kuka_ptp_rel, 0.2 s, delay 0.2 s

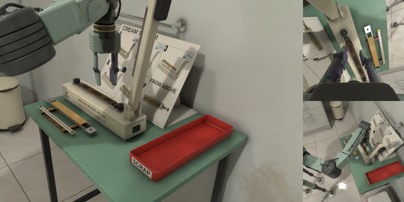R joints 78 111 -84 90 111 -95 148, 685 -264 160, 0 1 -100, -72 69 0, 35. Torso joints 530. Base. Camera 11 -690 477, 83 33 -44, 39 -92 5

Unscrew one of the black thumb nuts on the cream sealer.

PTP_REL {A1 0.42, A2 -0.68, A3 -1.26, A4 -1.00, A5 -0.86, A6 0.54, A7 2.89}
